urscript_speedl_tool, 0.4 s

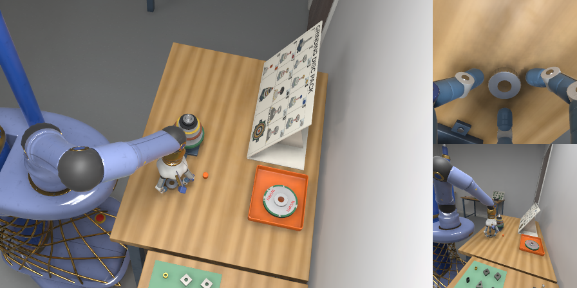R -30 1373 683, -1 100 0, -99 -1 15, 52, tips 0 -34 146, 29 17 147, -30 17 146. Base. Camera 1402, 7 86 51, 100 -8 0

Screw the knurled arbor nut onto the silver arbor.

speedl(in_tool([0.000, 0.000, 0.026, 0.00, 0.00, 0.00]), a=5)
rq_move(162)
set_thumb([0.000, 0.000, 0.000])
set_index([0.000, 0.000, 0.000])
set_middle([0.000, 0.000, 0.000])
set_base([0.000, 0.000, 0.000])
